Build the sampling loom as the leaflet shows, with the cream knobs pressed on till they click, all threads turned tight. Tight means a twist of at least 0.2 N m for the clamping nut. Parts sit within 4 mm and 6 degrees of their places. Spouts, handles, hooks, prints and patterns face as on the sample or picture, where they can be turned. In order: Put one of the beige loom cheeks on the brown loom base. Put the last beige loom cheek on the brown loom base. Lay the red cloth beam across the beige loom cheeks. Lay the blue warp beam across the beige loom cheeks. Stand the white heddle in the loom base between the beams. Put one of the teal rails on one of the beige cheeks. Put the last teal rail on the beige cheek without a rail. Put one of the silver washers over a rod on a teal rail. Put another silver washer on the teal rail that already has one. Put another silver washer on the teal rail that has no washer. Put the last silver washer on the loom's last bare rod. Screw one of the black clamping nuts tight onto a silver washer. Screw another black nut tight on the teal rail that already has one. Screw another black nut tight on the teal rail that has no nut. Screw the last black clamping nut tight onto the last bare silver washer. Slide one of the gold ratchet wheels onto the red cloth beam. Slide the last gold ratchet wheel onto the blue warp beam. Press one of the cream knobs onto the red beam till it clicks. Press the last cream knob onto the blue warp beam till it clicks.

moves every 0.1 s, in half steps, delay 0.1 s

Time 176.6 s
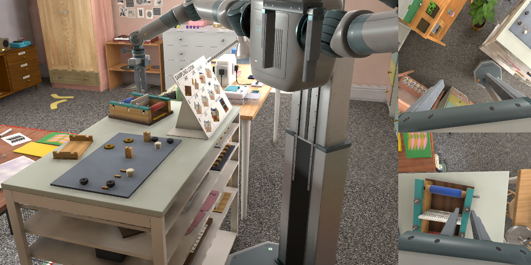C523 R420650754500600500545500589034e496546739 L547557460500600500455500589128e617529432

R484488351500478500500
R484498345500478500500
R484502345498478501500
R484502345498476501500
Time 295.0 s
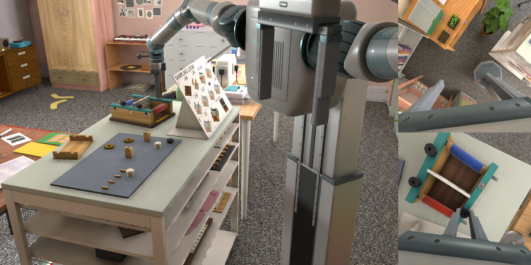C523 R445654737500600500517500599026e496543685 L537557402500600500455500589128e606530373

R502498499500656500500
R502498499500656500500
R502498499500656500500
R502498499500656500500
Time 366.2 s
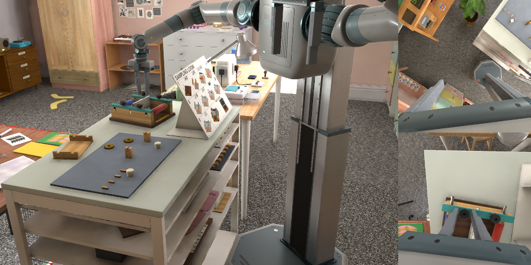C523 R424654749501600499594499465039e500556772 L558557498500600500456500590128e627530469

R502498500498340502500
R502496500498340502500
R502496500498340502500
R504496500500340502500
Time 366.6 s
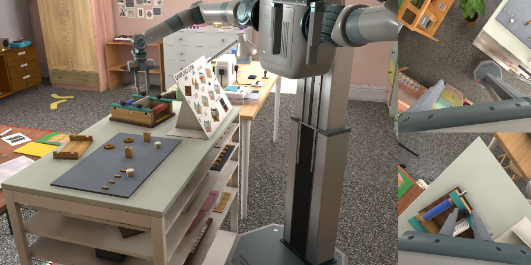C523 R424654749500600499589500546039e500556772 L558557498500600500456500590128e627530469

R504498500500340502500
R504498500500340502500
R502498500500340502500
R502498500498340500500
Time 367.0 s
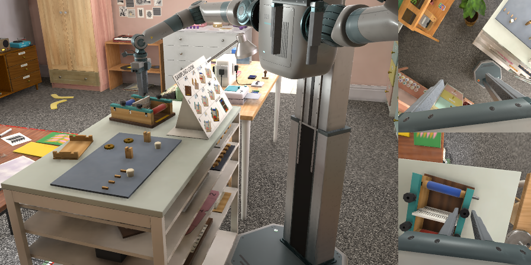C523 R424654749500600499525501597039e500555772 L558557498500600500456500590128e627530469

R502498500498340500500
R502498500498340500500
R502498500498340502500
R502498500498340502500
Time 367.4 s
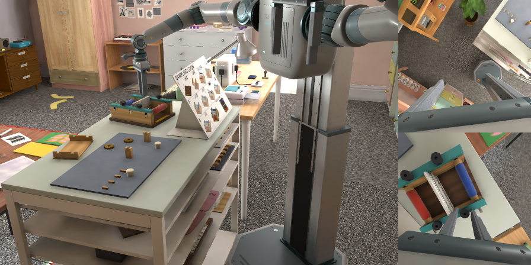C523 R424654749501600499445501584039e500556772 L558557498500600500456500590128e627530469

R504498500500340502500
R504498500500340502500
R502496500500340502500
R502496500498340502500
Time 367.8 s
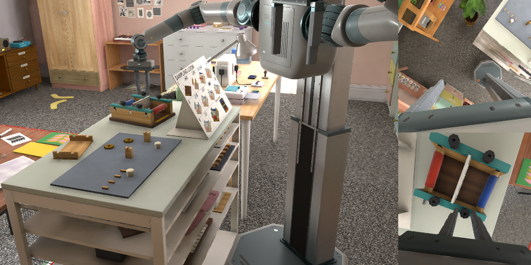C523 R424654749500600499401500515039e500556772 L558557498500600500456500590128e627530469

R502498500498340500500
R502498500500340500500
R504498500500340500500
R502498500500340502500
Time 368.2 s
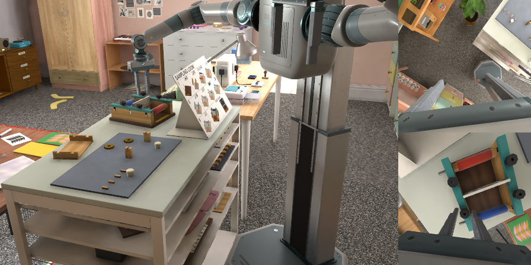C523 R424654749501600499423500437039e500556772 L558557498500600500456500590128e627530469

R502496500498346502500
R502498500498380502500
R504498500500430500461
R504498500500506500500
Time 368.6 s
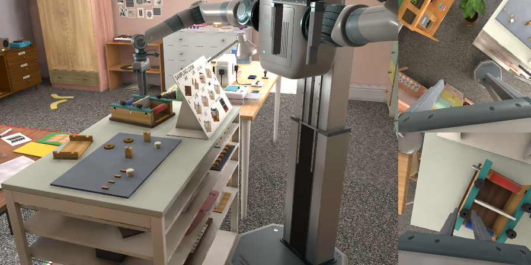C523 R424654749500600499487499401039e500556772 L558557498500600500456500590128e627530469

R504498500502574500500
R502498500500624500500
R502498500502648498500
R502498500502656498500
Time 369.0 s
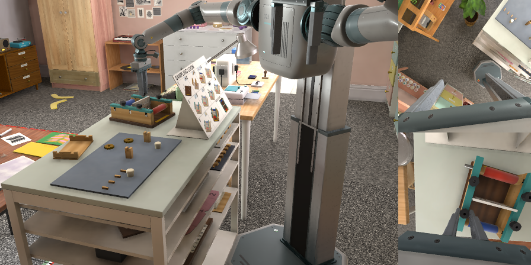C523 R424654749500600499455499411027e500555772 L558557498500600500456500590128e627530469

R504498500502658498500
R504498502502660498500
R504498502502660498500
R504498502500660496500
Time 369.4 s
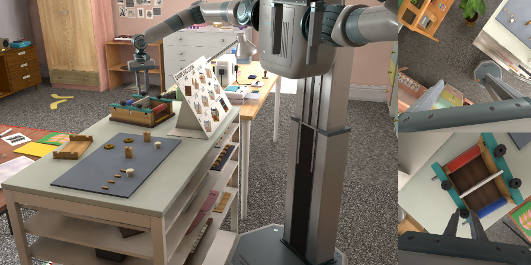C523 R424654749499600499404499473027e500555772 L558557498500600500456500590128e627530469

R504498502500660496500
R504498500500660496500
R504498500500660496500
R504498500500660496500
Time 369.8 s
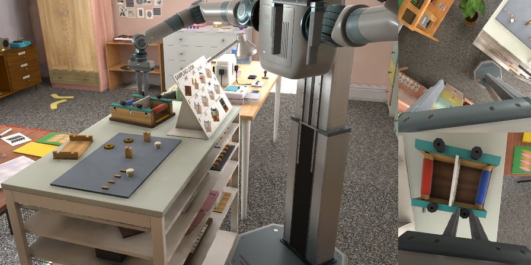C523 R424654749499600500415499553027e500555772 L558557498500600500456500590128e627530469

R504498500498660496500
R504498500498660496500
R504498500498660498500
R504498500498660498500
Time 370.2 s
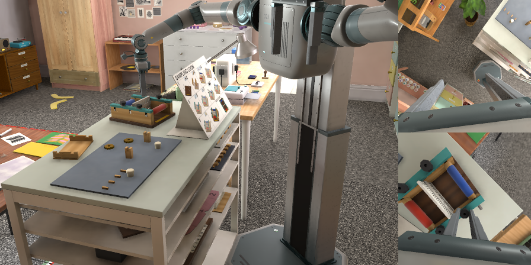C523 R424654749500600500483500598027e500555772 L558557498500600500456500590128e627530469

R504498500498660498500
R504498500498660498500
R504498498498660498500
R504498498498660500500
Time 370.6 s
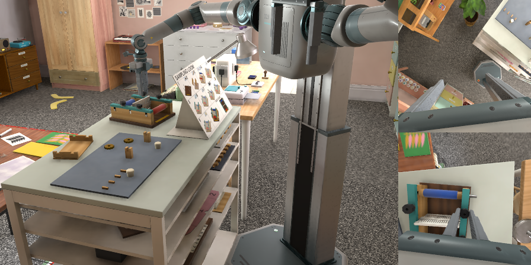C523 R424654749500600500562500579027e500556772 L558557498500600500456500590128e627530469

R504498498498660500500
R504498498498660500500
R504498498498660500500
R504498498500660500500
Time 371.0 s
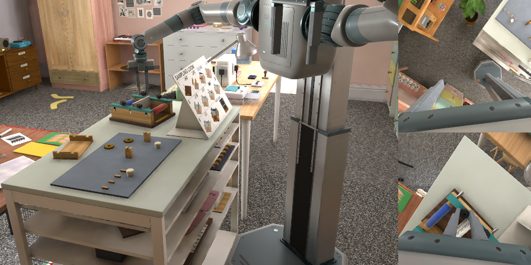C523 R424654749500600500600500507027e500556772 L558557498500600500456500590128e627530469

R504498498500654500500
R502498498500620500500
R502498498500578500500
R502498498500540500500
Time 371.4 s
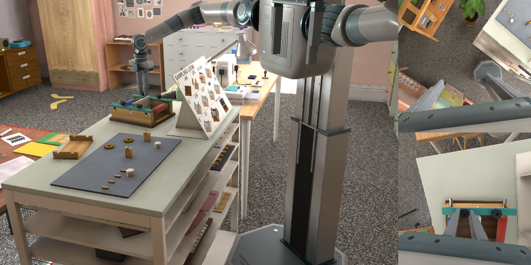C523 R424654749500600500578499437027e500556772 L558557498500600500456500590128e627530469

hold
hold
hold
hold
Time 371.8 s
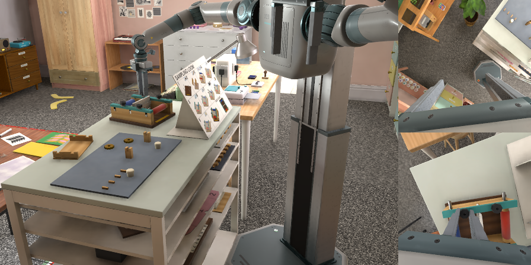C523 R424654749500600499570499428027e500556772 L558557498500600500456500590128e627530469

hold
R502498498498454500511
R502498498498406500500
R502496500500366500500
R502496502500348502500
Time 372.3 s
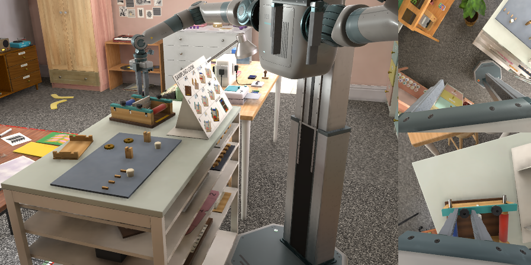C523 R424655749500600499580499441038e500556772 L558557498500600500456500590128e627530469

R502496502500344502500
R504498502498342502500
R504498500498340502500
R502498500498340502500
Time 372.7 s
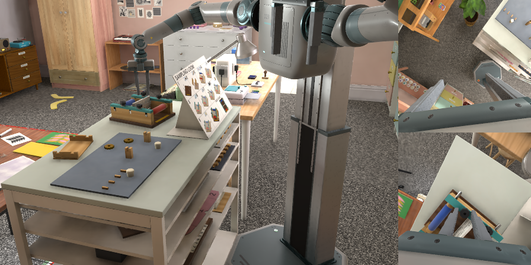C523 R424654749500600499599500516038e500556772 L558557498500600500456500590128e627530469

R502498500500340502500
R502498500500340502500
R502496500500340502500
R502496500500340500500
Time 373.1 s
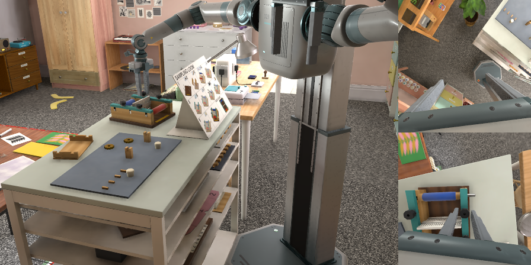C523 R424654749500600499554501584038e500556772 L558557498500600500456500590128e627530469

R502496500500340500500
R502498500498340500500
R502498500498340502500
R504498500498340502500
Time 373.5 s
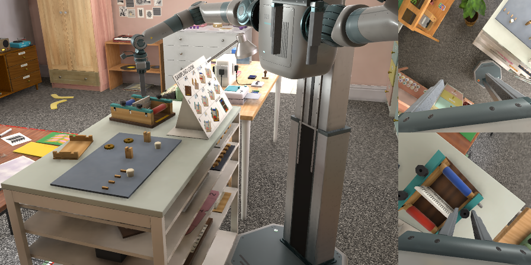C523 R424654749501600499474501596038e500556772 L558557498500600500456500590128e627530469

R504498500498340502500
R504498500500340502500
R502498500500340500500
R502498500500340500500
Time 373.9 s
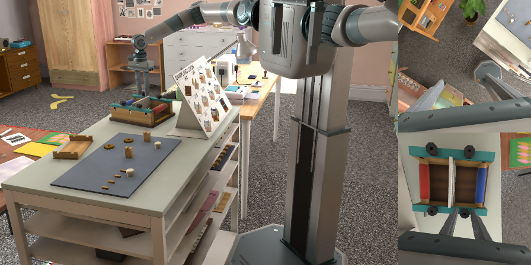C523 R424654749500600499411501545038e500556772 L558557498500600500456500590128e627530469

R502498500498340500500
R502498500498340502500
R502498502498340502500
R504496502500340502500
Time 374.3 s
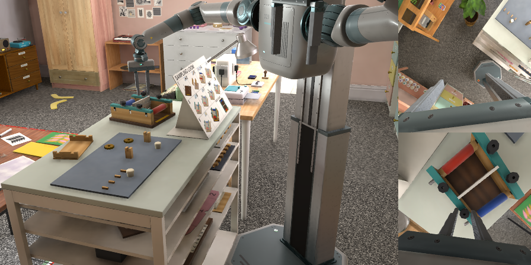C523 R424654749501600499407500464038e500556772 L558557498500600500456500590128e627530469

R504496500500340502500
R504496500500346500500
R502498500500380500500
R502498500500430500461
